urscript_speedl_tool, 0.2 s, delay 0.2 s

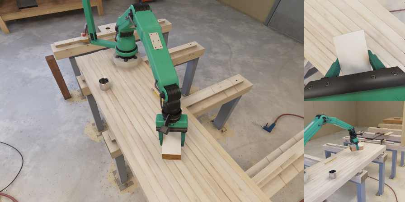R 104 631 349, 11 95 -29, -98 14 10, 70. Camera 1333, 3 75 66, 100 -4 0

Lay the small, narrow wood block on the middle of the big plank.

speedl(in_tool([-0.174, 0.122, -0.061, -0.02, -0.02, 0.08]), a=5)
rq_move(116)
